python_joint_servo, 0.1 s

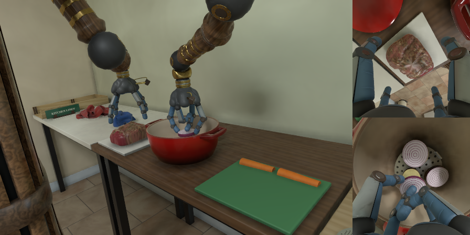R joints 9 48 -99 75 50 -74 -35, 541 115 95, -1 -1 -100, -35 94 -1, 70, tips 0 -37 177, -25 0 114, 0 52 179, 6 0 165. L joints -57 32 115 109 -29 -93 39, 441 438 144, 0 0 -100, 23 -97 0, 195, tips 0 110 179, 110 0 179, 0 -110 179, -110 0 179. Torso joints 649. Base. Camera -51 -647 416, 56 79 -26, 79 -60 -11
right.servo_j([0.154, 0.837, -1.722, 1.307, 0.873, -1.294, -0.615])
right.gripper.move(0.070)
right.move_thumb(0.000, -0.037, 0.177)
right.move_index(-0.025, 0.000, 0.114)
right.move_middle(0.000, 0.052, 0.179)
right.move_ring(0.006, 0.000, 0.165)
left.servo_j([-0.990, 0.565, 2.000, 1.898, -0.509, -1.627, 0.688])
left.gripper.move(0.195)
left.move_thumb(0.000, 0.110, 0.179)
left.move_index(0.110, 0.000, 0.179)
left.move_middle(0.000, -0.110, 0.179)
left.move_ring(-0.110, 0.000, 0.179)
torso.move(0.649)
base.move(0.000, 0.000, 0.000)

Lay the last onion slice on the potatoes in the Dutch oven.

right.servo_j([0.117, 0.807, -1.717, 1.221, 0.854, -1.228, -0.650])
right.gripper.move(0.055)
right.move_thumb(0.000, -0.033, 0.175)
right.move_index(-0.026, 0.000, 0.113)
right.move_middle(0.000, 0.042, 0.176)
right.move_ring(0.007, 0.000, 0.165)
